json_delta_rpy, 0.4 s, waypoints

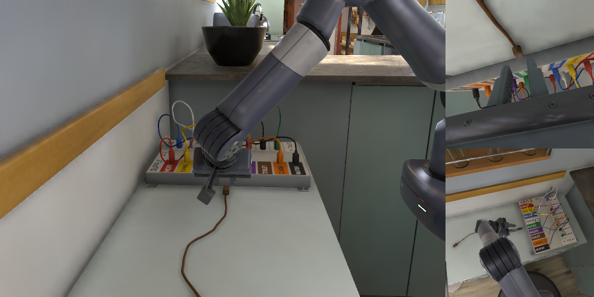R 558 -12 48, -1 -77 -64, 100 -1 0, 23. Base. Camera 514 871 383, 5 -96 -29, -100 -6 0

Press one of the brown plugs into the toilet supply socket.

{"arm": {"position": {"x": -0.3, "y": -30.7, "z": -23.9}}, "base": {"forward": 0.0, "left": 0.1, "turn_left": 0.0}}
